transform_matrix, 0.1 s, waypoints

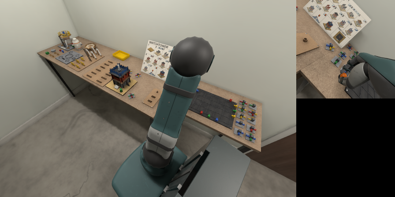R 210 -433 73, 0 0 -100, 30 -95 0, 9, tips 16 34 124, 23 58 125, 6 59 125. Base. Head -45 50. Camera -6 119 732, 45 -45 -77, -71 -71 0
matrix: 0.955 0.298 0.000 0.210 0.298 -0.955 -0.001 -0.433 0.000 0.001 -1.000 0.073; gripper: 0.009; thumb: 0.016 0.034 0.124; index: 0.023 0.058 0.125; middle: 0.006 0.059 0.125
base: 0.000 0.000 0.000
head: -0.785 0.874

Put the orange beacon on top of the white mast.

matrix: 0.938 0.348 0.001 0.280 0.348 -0.938 0.001 -0.445 0.001 0.000 -1.000 0.094; gripper: 0.000; thumb: 0.017 0.050 0.119; index: 0.022 0.051 0.123; middle: 0.006 0.050 0.121
